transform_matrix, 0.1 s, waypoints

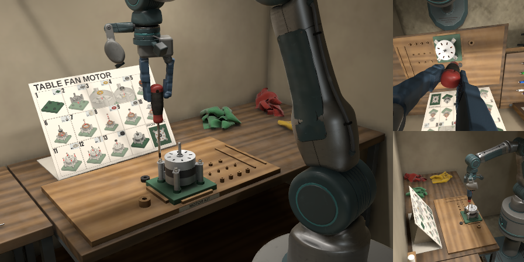R 526 113 275, 2 0 -100, 34 94 0, 31. Base. Camera -441 611 579, 78 -51 -35, -56 -83 -2
matrix: -0.940 0.340 0.024 0.526 0.340 0.940 -0.004 0.113 -0.024 0.005 -1.000 0.275; gripper: 0.031
base: 0.000 0.000 0.000

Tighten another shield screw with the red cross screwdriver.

matrix: -0.617 0.787 0.022 0.531 0.787 0.617 -0.005 0.108 -0.018 0.014 -1.000 0.270; gripper: 0.022
